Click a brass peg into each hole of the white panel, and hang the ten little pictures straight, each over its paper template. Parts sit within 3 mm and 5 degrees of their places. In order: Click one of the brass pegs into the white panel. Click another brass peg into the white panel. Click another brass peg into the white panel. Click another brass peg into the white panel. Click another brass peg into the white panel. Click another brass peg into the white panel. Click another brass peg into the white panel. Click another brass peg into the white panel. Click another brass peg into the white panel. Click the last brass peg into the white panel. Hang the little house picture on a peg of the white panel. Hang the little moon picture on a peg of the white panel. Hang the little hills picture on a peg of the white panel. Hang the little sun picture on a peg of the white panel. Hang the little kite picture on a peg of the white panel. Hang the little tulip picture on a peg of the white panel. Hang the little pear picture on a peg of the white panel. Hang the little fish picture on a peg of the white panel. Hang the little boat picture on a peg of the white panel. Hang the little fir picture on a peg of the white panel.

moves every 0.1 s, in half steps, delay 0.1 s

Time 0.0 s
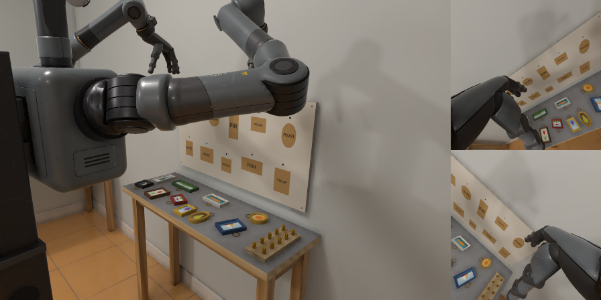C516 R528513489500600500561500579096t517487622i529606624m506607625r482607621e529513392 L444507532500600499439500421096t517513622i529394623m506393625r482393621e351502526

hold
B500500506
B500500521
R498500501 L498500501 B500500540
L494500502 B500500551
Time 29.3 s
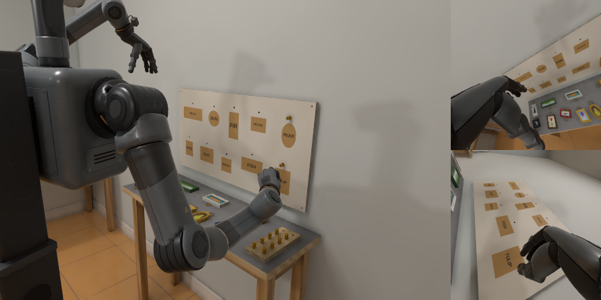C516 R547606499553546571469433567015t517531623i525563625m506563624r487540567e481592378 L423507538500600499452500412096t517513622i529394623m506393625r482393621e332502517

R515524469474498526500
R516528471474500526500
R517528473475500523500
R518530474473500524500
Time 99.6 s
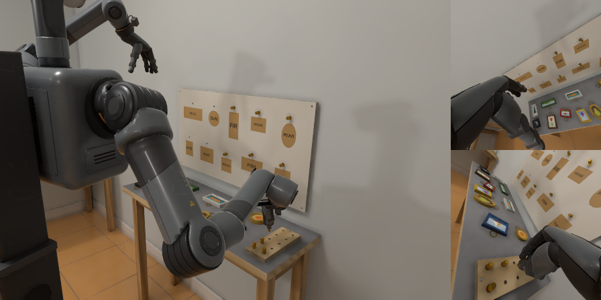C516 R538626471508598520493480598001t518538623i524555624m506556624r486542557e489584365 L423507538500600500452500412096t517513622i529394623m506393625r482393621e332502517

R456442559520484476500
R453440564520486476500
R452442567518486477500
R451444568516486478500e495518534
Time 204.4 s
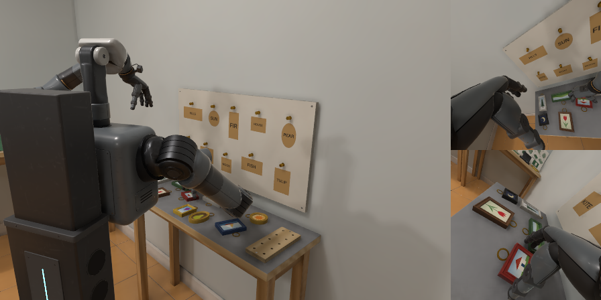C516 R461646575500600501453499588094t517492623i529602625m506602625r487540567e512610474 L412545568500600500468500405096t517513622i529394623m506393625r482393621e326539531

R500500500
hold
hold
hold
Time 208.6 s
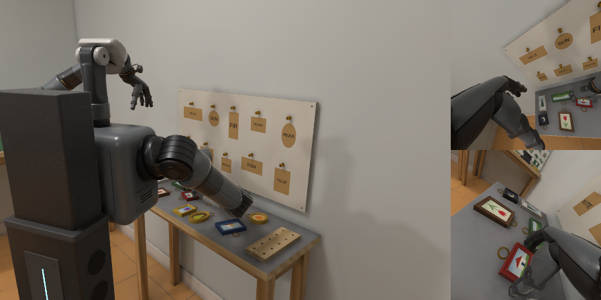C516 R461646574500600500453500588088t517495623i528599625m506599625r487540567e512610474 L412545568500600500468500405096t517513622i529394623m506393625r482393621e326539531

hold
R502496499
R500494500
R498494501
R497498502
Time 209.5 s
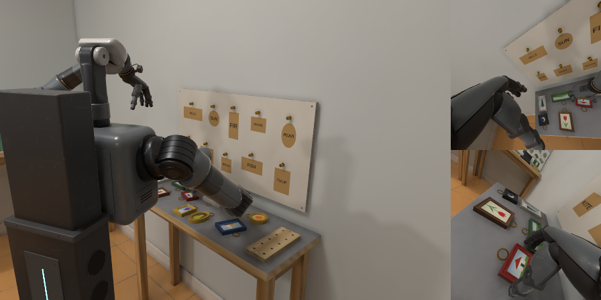C516 R461645575501600500453500588088t517495623i528599625m506599625r487540567e512610474 L412545568500600500468500405096t517513622i529394623m506393625r482393621e326539531

R500464500
R500474500
R500494500t500499500
R500518500
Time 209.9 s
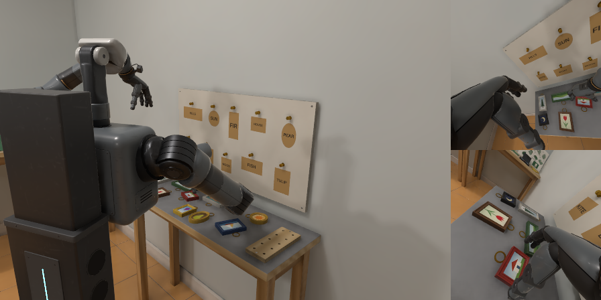C516 R461640575501600500453500588094t517492623i529602625m506602625r487540567e513609475 L412545568501600500468500405096t517513622i529394623m506393625r482393621e326539531

R500532500
R500524500
hold
hold
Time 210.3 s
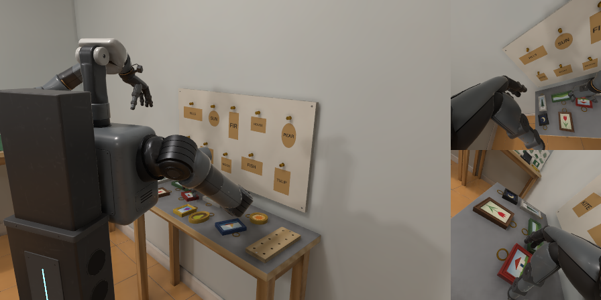C516 R461645575501600500453500588094t517491623i529602625m506602625r487540567e512610474 L412545568500600500468500405096t517513622i529394623m506393625r482393621e326539531

hold
R500504500
R500508500
R500510500500498503500
R500510500
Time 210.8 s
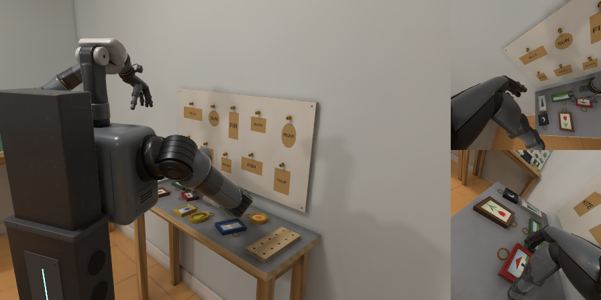C516 R461646575500600500453500588094t517491623i529602625m506602625r487540567e512610474 L412545568500600500468500405096t517513622i529394623m506393625r482393621e326539531

R500500500500500500500
hold
hold
hold
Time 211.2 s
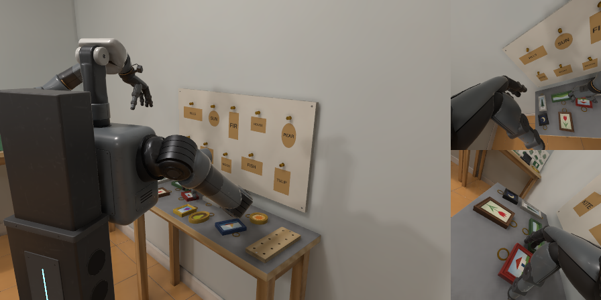C516 R461646575499600500452499588094t517491623i529602625m506602625r487540567e512611474 L412545568500600500468500405096t517513622i529394623m506393625r482393621e326539531

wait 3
R500496500
R500494500
R500494500
hold
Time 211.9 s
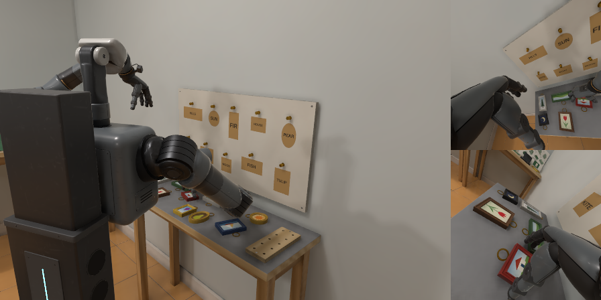C516 R461646575500600500452500588094t517491623i529602625m506602625r487540567e512610474 L412545568500600500468500405096t517513622i529394623m506393625r482393621e326539531

R502498499499502498500
hold
R500500500500500500500
hold
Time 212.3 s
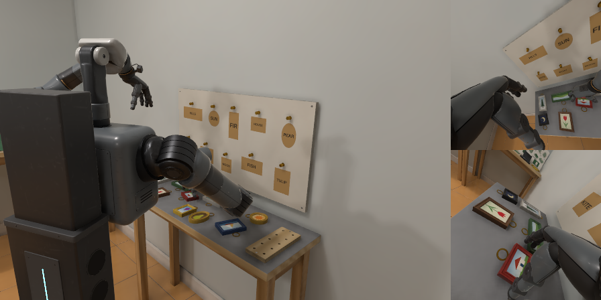C516 R461645575500600500453500588094t517491623i529602625m506602625r487540567e512610474 L412545568500600500468500405096t517513622i529394623m506393625r482393621e326539531

Rt500502500i500498500m500498500
R500504500t500505501i500497501m500497500r500500499
R499510498t500501500i500499500m500499500r500499500
R499512498501498502500r500499500
R500500500500500500500r500500501
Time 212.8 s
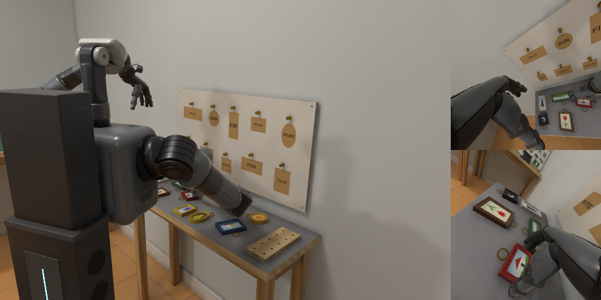C516 R461646575500600500453500588089t517495624i528600625m506600624r487540566e512610474 L412545568500600500468500405096t517513622i529394623m506393625r482393621e326539531

Rr500501500
hold
hold
hold
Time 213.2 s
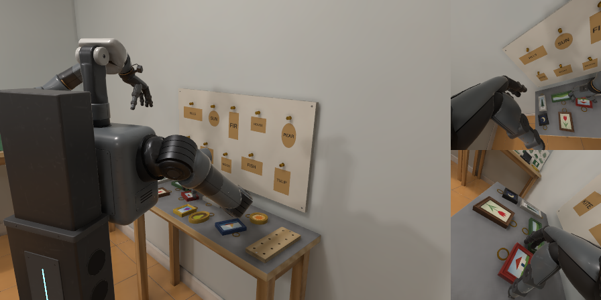C516 R461646575500600500453500588091t517493623i528600625m506601625r487540567e512610474 L412545568500600500468500405096t517513622i529394623m506393625r482393621e326539531

hold
R499500498
R499496498
R500494500501498502500
R500494500
hold
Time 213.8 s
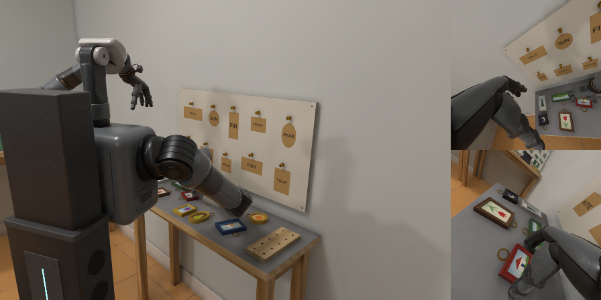C516 R461645575500600500452500588091t517493623i528600625m506601625r487541567e512610474 L412545568500600500468500405096t517513622i529394623m506393625r482393621e326539531

hold
Rt500501500
R503504498499500498500t500505501i500498500m500498500r500500499
R505508496t500501500i500499500r500499500
R503510498499502498500
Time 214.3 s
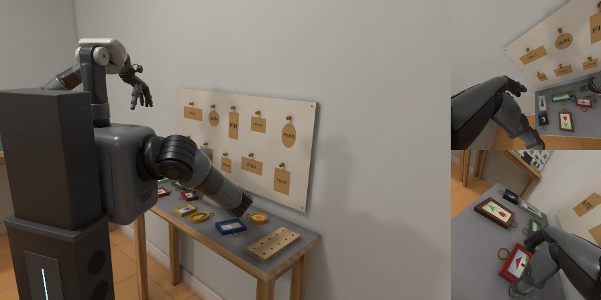C516 R461646574500600500452500588087t517496624i528599625m506600625r487541566e512610474 L412545568501600500468500405096t517513622i529394623m506393625r482393621e326539531

R502510499r500500501
R500500500500500500500
hold
hold
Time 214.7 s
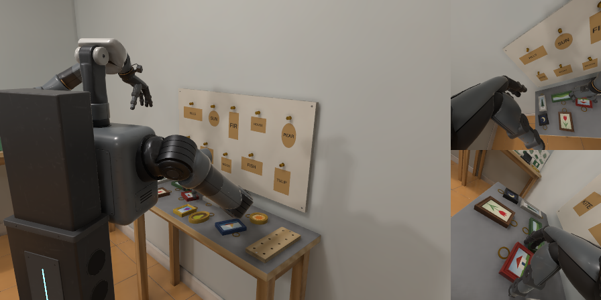C516 R462646574500600501453500588088t517495624i528599625m506599624r487540567e512611473 L412545568501600500468500405096t517513622i529394623m506393625r482393621e326539531

hold
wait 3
R502496499
R500492500
R498494501
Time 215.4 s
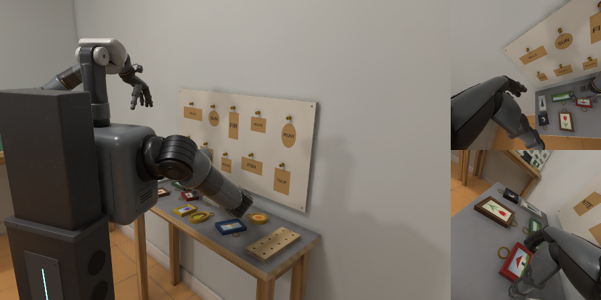C516 R462646574500600500453500588088t517495624i528599625m506599624r487540567e512610473 L412545568500600500468500405096t517513622i529394623m506393625r482393621e326539531

R495498504
hold
hold
hold
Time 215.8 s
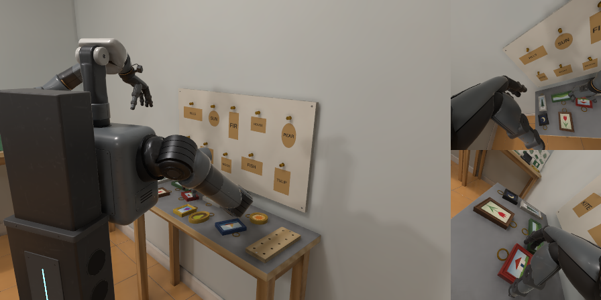C516 R461645575500600500452500588088t517495624i528599625m506599624r487540567e512610474 L412545568500600500468500405096t517513622i529394623m506393625r482393621e326539531

R502482499t500497500i500503500m500503500
R500466500
R500474500
R500494500
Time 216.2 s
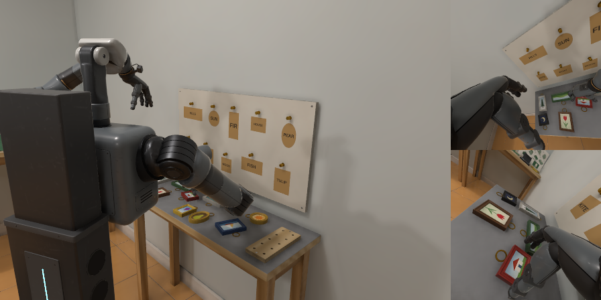C516 R461642575500600500453500588093t517492623i529602625m506601625r487540567e513609475 L412545568500600500468500405096t517513622i529394623m506393625r482393621e326539531

R500518500498500501500
R500532500
R500524500
hold
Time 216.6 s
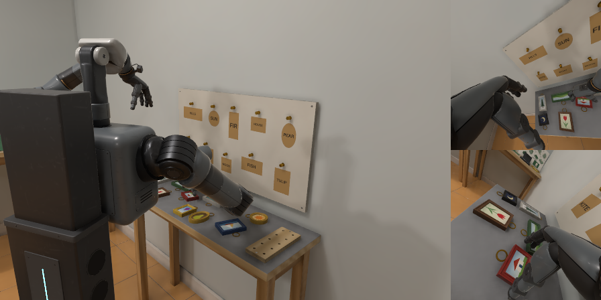C516 R461644575500600499452500588094t517492623i529602625m506602625r487540567e512610475 L412545568500600500468500405096t517513622i529394623m506393625r482393621e326539531

hold
hold
R500502500
R500508500502500499500
R500512500
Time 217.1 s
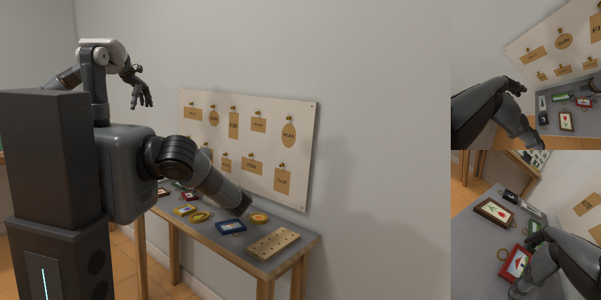C516 R461645575500600499453500588094t517492623i529602625m506602625r487540567e512610474 L412545568500600500468500405096t517513622i529394623m506393625r482393621e326539531

R500512500
R500498500m500501500
hold
R500500500
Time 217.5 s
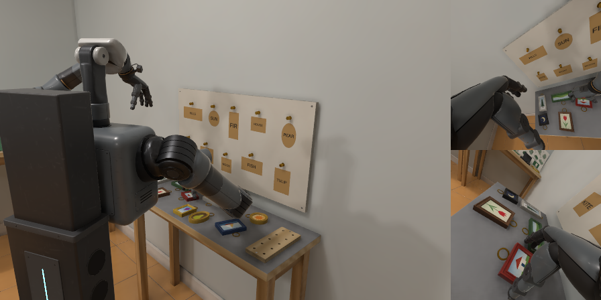C516 R461646575500600501453499588094t517492623i529602625m506602624r487540567e512611474 L412545568501600500468500405096t517513622i529394623m506393625r482393621e326539531

hold
hold
hold
hold
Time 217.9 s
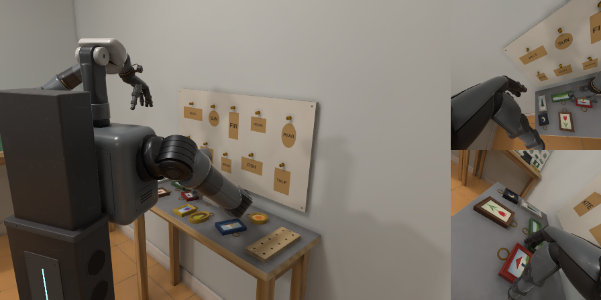C516 R461646575500600500452500588094t517492623i529602625m506602624r487540567e512611474 L412545568500600500468500405096t517513622i529394623m506393625r482393621e326539531

R501506502
R500510500
R500514500
R500500500m500500501
hold
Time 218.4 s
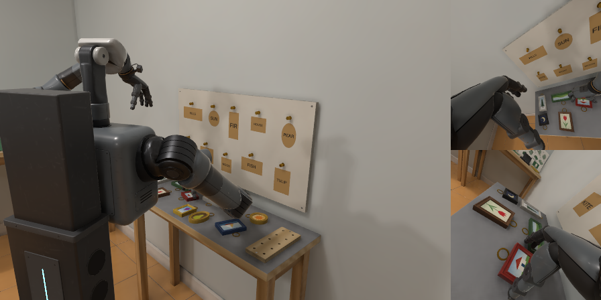C516 R461646575500600501453499588094t517492623i529602625m506602624r487540567e512611474 L412545567501600500468500405096t517513622i529394623m506393625r482393621e326539531

hold
hold
hold
hold
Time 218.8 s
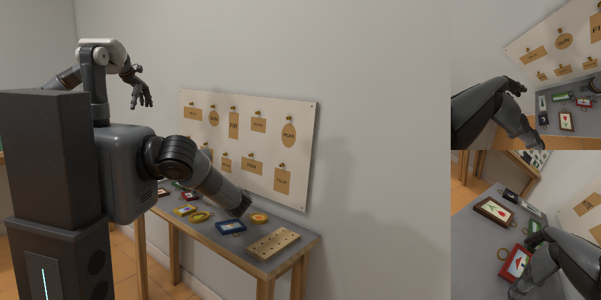C516 R461646575500600501452499588094t517492623i529602625m506602625r487540567e512611474 L412545568500600500468500405096t517513622i529394623m506393625r482393621e326539531

R500498500
R499494498
hold
R502496499497502500500
R502498499
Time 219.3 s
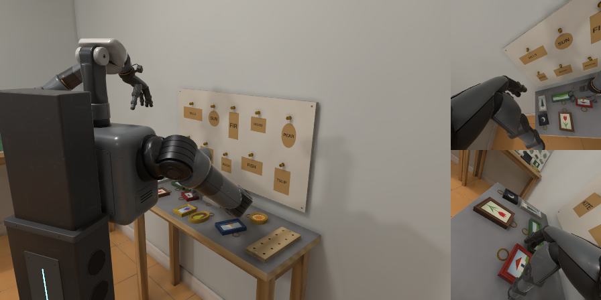C516 R461646575500600500452500588094t517492623i529602625m506602625r487540567e512610474 L412545568500600500468500405096t517513622i529394623m506393625r482393621e326539531

R500500500500500500500
hold
hold
Rt500501500i500498500m500499500
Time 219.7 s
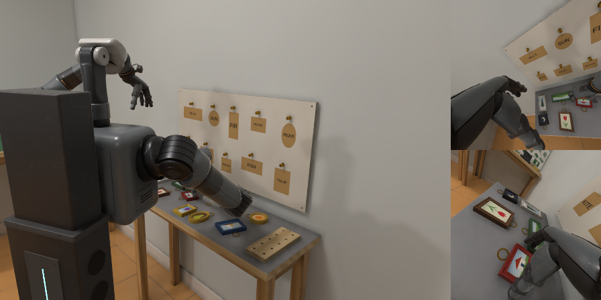C516 R461645575500600499453501588094t517492623i529602625m506602625r487540567e512610474 L412545568500600500468500405096t517513622i529394623m506393625r482393621e326539531

R500504500t500505501r500500499
R502510499501500502500t500501500
R500512497
R500500500m500499500
R500498500
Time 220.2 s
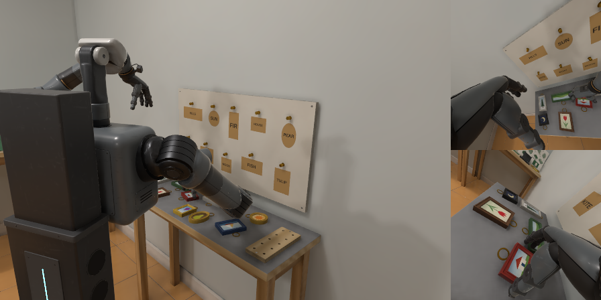C516 R461646575499600501453499588090t517494624i528600625m506602625r487540566e512611474 L412545568501600500468500405096t517513622i529394623m506393625r482393621e326539531

hold
hold
hold
hold
R500500500
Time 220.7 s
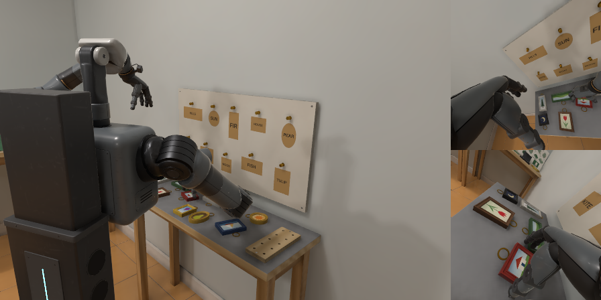C516 R461646575500600500453500588090t517493623i528600625m506600625r487540566e512611474 L412545568500600500468500405096t517513622i529394623m506393625r482393621e326539531

R500504500
R500510500
R502514499500498500500m500501500
R500500500500500500500
hold
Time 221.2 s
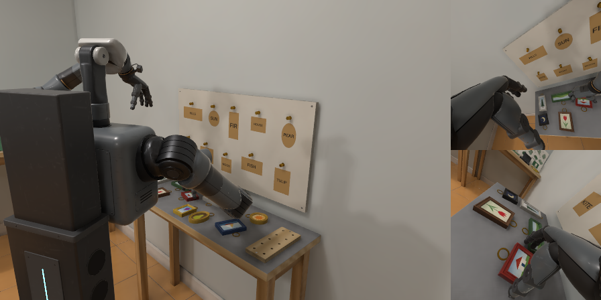C516 R461646575499600501452499588090t517493623i528600625m506600624r487540566e512611473 L412545568501600500468500405096t517513622i529394623m506393625r482393621e326539531

hold
hold
hold
hold
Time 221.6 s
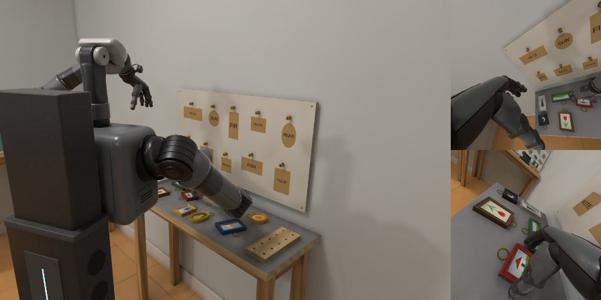C516 R461646575499600501453499588090t517493623i528600625m506601625r487540566e512611474 L412545568500600500468500405096t517513622i529394623m506393625r482393621e326539531

R502496499499500498500
R500492497m500499500
R500492500499498498500
R500496500497498500500
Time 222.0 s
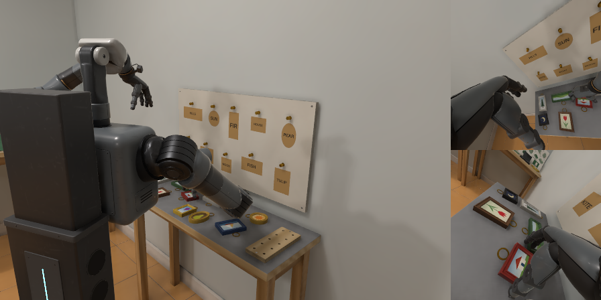C516 R461645575500600500453500588090t517493623i528600625m506601625r487540566e512611474 L412545568500600500468500405096t517513622i529394623m506393625r482393621e326539531

R500500500
hold
hold
Rt500501500
R502504499i500499500m500499500
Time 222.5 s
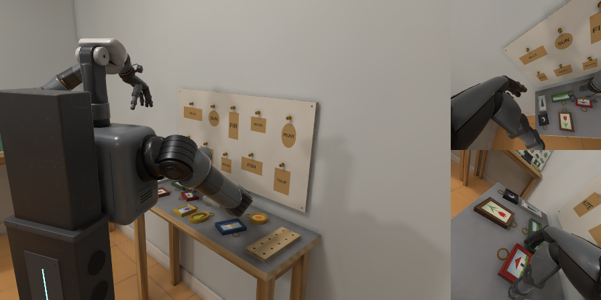C516 R461645575500600499452501588090t517493623i528600625m506600625r487540566e512610475 L412545568500600500468500405096t517513622i529394623m506393625r482393621e326539531

R500510497503502500500
R500512497
R500512497
R500500500
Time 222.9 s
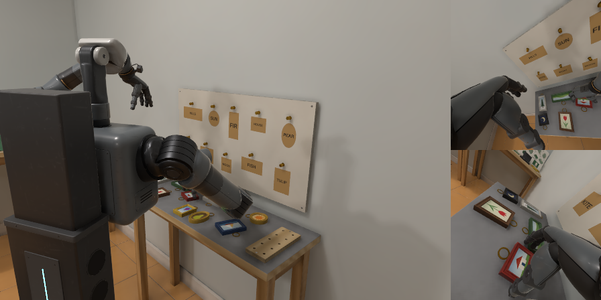C516 R461646574500600501453499588088t517494624i528599625m506600624r487540566e512611473 L412545568500600500468500405096t517513622i529394623m506393625r482393621e326539531

R500498500
hold
hold
hold
hold
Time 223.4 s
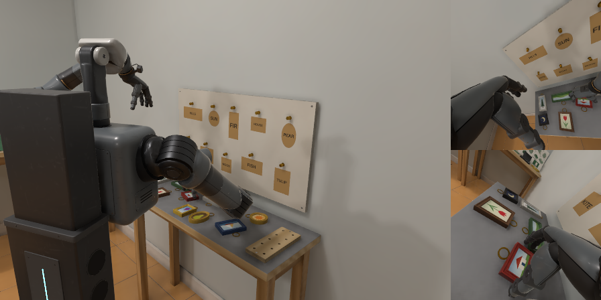C516 R461646574500600500453500588088t517494624i528599625m506599624r487540566e512611473 L412545568500600500468500405096t517513622i529394623m506393625r482393621e326539531

R500496500m500499500
R500494500
R501494502
R500496503500498500500
hold
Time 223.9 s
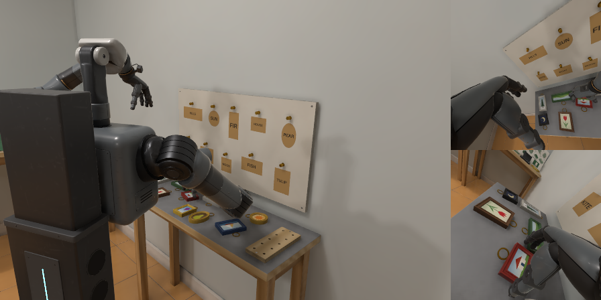C516 R461645574500600500453500588088t517495624i528599625m506599624r487540566e512611474 L412545568500600500468500405096t517513622i529394623m506393625r482393621e326539531

hold
hold
R500482500t500497500i500503500m500503500
R500466500
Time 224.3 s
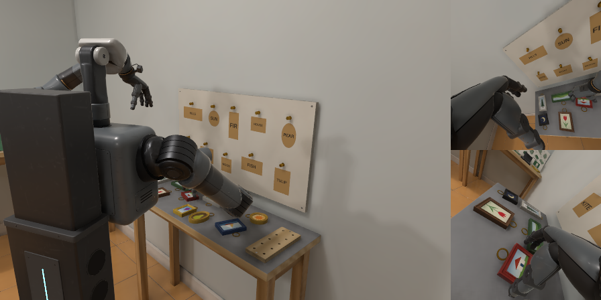C516 R461645575500600500452500588088t517495624i528599625m506599624r487540566e512610474 L412545568500600500468500405096t517513622i529394623m506393625r482393621e326539531

R500474500m500503500
R499494498
R500518500
R500532500
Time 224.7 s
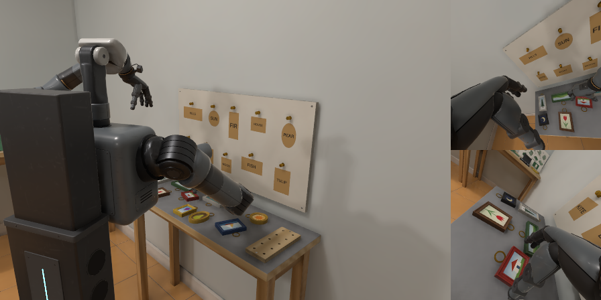C516 R461641575500600500452500588094t517492623i529602625m506602624r487540566e513609475 L412545568501600500468500405096t517513622i529394623m506393625r482393621e326539531

R500524500
hold
hold
hold
R500502500
